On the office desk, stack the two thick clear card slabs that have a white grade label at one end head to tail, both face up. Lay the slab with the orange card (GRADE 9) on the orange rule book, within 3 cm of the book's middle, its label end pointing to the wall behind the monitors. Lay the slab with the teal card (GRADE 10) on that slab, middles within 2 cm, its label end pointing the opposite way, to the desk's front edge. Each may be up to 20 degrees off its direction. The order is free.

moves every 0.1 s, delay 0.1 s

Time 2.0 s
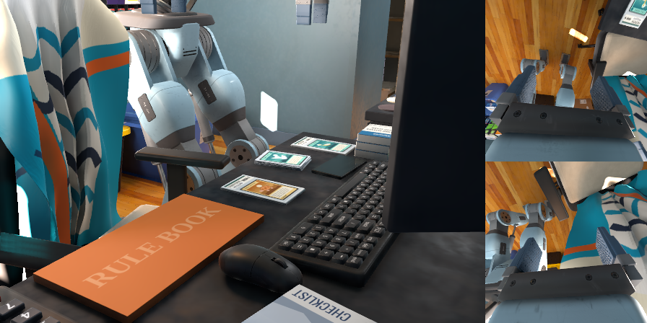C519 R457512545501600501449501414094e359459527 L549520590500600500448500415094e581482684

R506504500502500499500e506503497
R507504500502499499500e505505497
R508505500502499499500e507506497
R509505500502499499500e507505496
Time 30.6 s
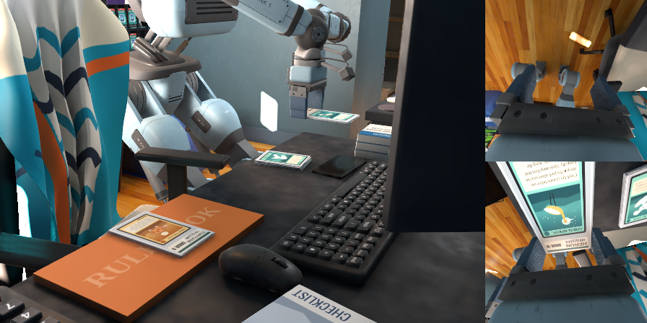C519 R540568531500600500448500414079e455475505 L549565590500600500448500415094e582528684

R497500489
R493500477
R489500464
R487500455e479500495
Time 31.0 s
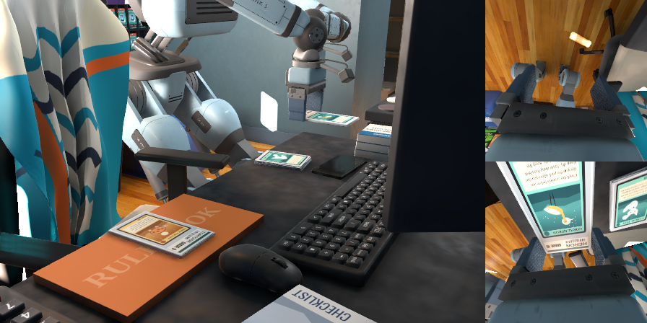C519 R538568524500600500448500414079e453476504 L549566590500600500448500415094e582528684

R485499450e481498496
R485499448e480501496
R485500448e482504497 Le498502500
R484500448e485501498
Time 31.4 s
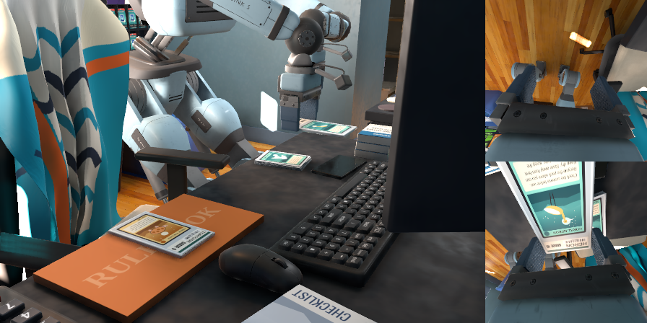C519 R533567501500600501448501414079e444476502 L549565590500600500448500415094e582527684

R482501449e487504498
R482499449e489505498
R479501450e489505499
R478501451e491504499
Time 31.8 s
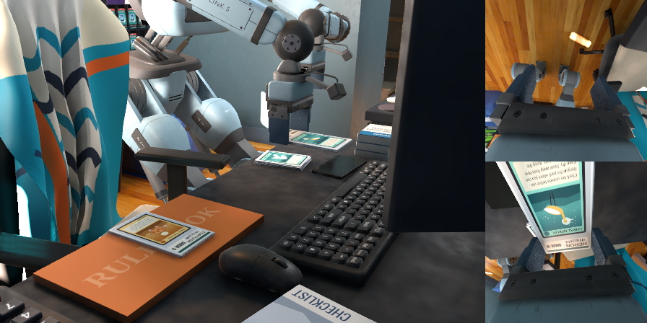C519 R525568479500600501448501414079e438478501 L549565590500600500448500415094e581528684

R476501452e491504500
R474500453
R471501454
R469501456
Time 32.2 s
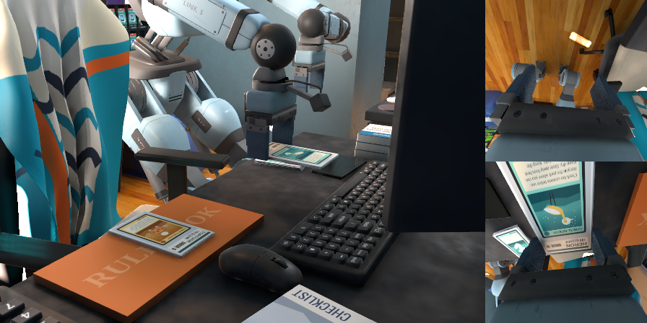C519 R514568457500600501448500414079e434480500 L549565590500600500448500415094e581528684

R466502458e492506500
R464502461e493504500
R461502464e491505500
R458502466e489506500
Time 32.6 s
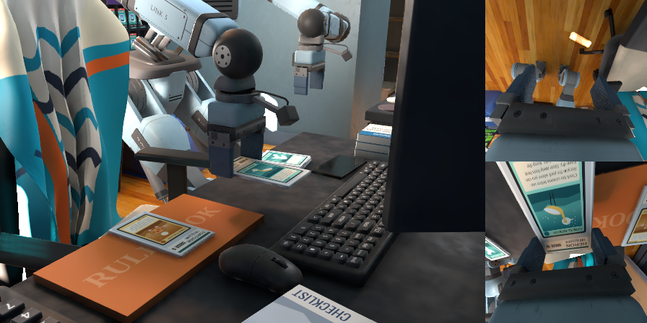C519 R499569439500600501448501414079e431484500 L549565590500600500448500415094e581528684

R457503468e489506501
R456505470
R456507470
R457511471
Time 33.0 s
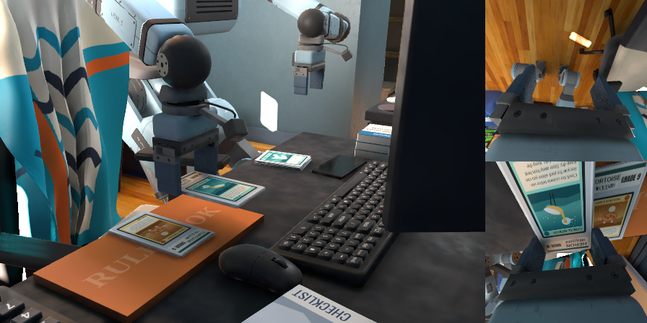C519 R480571424500600501448500414079e427487500 L549565590500600500448500415094e581528684

R464515475
R472517481
R483516488499500500500
R493513495
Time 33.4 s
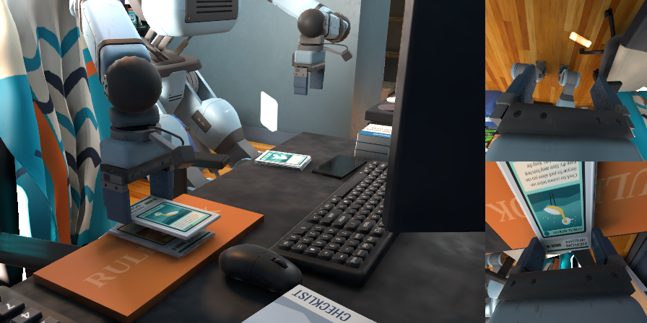C519 R465578414500600501448501414079e430496501 L549566590500600500448500415094e581528684

R498509499
R500506500
hold
hold
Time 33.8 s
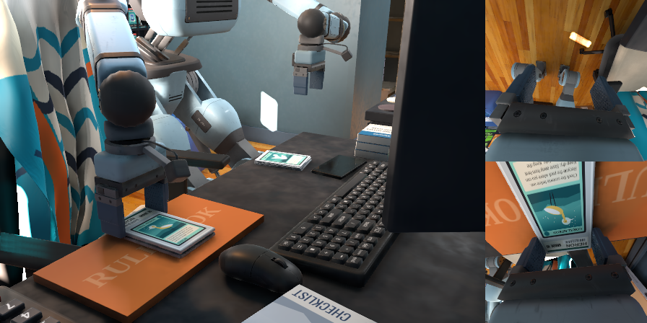C519 R464582414500600500448500415079e434501503 L549565590500600500448500415094e581528684

hold
hold
R500500500500500500515
hold
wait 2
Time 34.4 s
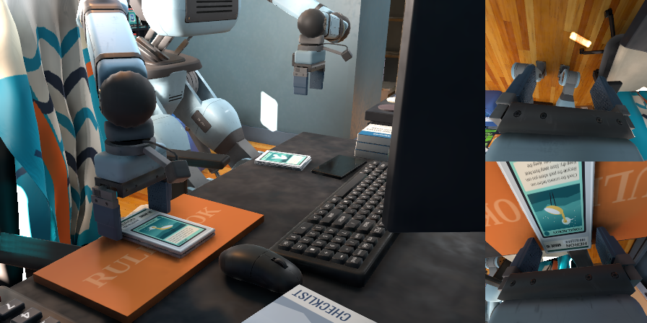C519 R464582414500600500448500414094e434501503 L549566590500600500448500415094e581528684

R500499500
R501493499
R502485498
R503475498
R503466498e488475495
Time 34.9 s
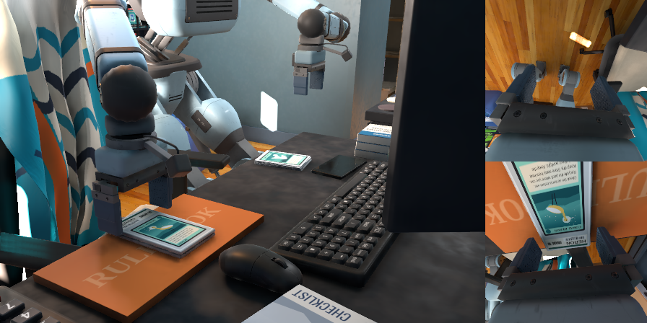C519 R465578413500600500448500414094e433499502 L549566590500600500448500415094e581528684

R504462497e492473496
R504462497
R504469498
R503478498
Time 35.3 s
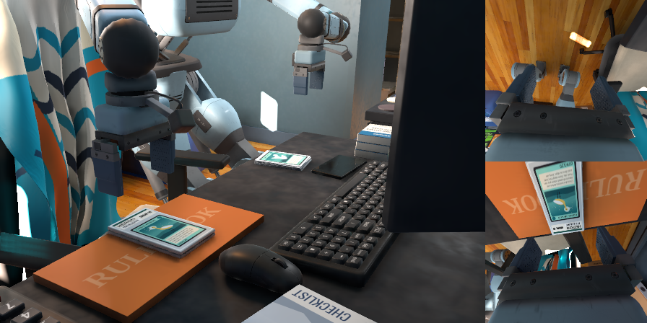C519 R467563412500600500448500414094e429488500 L549566590500600500448500415094e581528684

R502489499
hold
hold
hold
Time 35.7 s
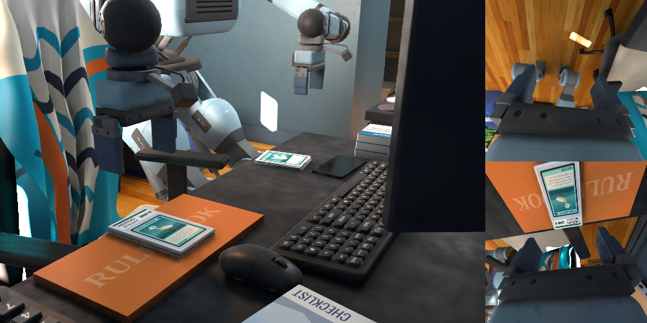C519 R468556411500600500448500414094e428485500 L549565590500600500448500415094e581528684

hold
hold
hold
hold
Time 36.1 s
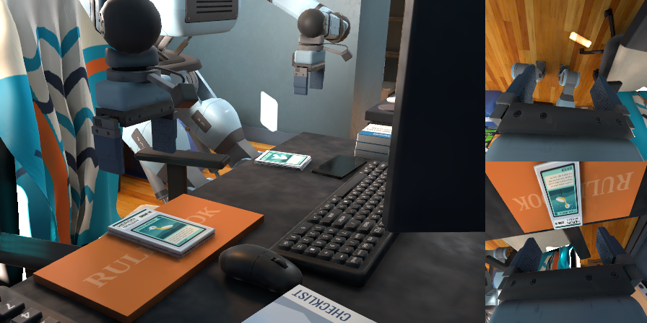C519 R468557411500600500448500414094e428485500 L549565590500600500448500415094e581528684

hold
hold
hold
hold
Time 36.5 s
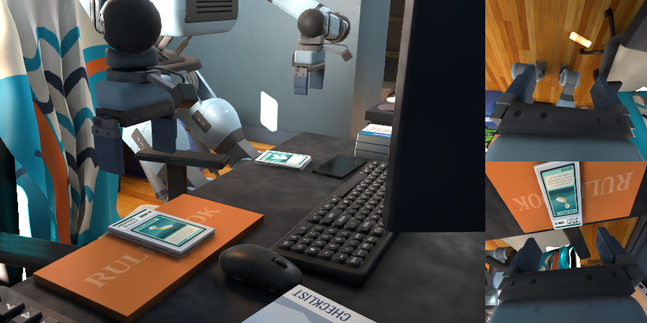C519 R468557411500600500448500414094e428485500 L549565590500600500448500415094e581528684

done
